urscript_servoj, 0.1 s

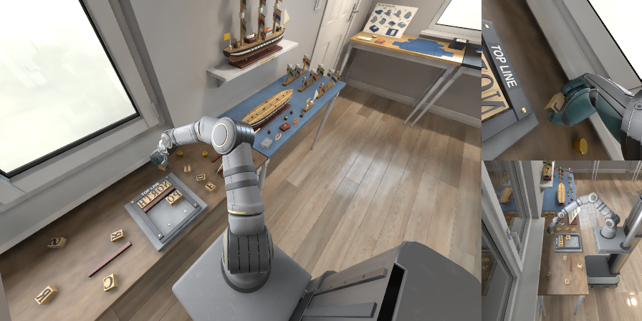R joints 46 53 46 88 -25 23 -27, 600 -50 53, 0 0 -100, 91 41 0, 34, tips 12 15 104, 18 61 105, 4 61 105. Torso joints 489. Base. Head -48 50. Camera -8 100 697, 43 -48 -76, -75 -67 0
servoj([0.7958, 0.9336, 0.8031, 1.5300, -0.4329, 0.3931, -0.4628])
rq_move(149)
set_thumb([0.012, 0.015, 0.104])
set_index([0.018, 0.061, 0.105])
set_middle([0.004, 0.061, 0.105])
set_torso([0.489])
set_base([0.000, 0.000, 0.0000])
set_head([-0.8431, 0.8646])

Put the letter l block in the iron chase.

servoj([0.7645, 0.6577, 0.7322, 1.8265, -0.3762, 0.2386, -0.2406])
rq_move(197)
set_thumb([0.013, 0.029, 0.102])
set_index([0.017, 0.053, 0.104])
set_middle([0.004, 0.056, 0.104])
set_head([-0.8419, 0.8643])
